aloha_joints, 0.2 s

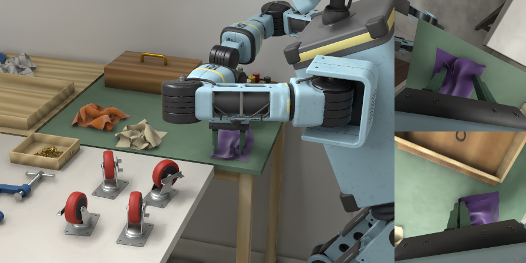R joints 113 31 -99 111 84 -82 -35, 436 -101 880, 0 0 -100, -90 -44 0, 2. L joints 115 23 -103 121 82 -79 25, 363 54 874, 0 0 -100, 96 29 0, 62. Torso joints 420. Base. Camera -161 1634 1748, 33 -84 -44, -93 -37 1
[1.999, 0.409, -1.793, 2.112, 1.439, -1.378, 0.445, 0.57, 1.966, 0.536, -1.720, 1.945, 1.470, -1.427, -0.609, 0.02, 0.420, 0.000, 0.000, 0.000]

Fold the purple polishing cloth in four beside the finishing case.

[1.996, 0.408, -1.796, 2.110, 1.434, -1.377, 0.445, 0.55, 1.966, 0.535, -1.720, 1.944, 1.471, -1.427, -0.610, 0.03, 0.420, 0.000, 0.000, 0.000]
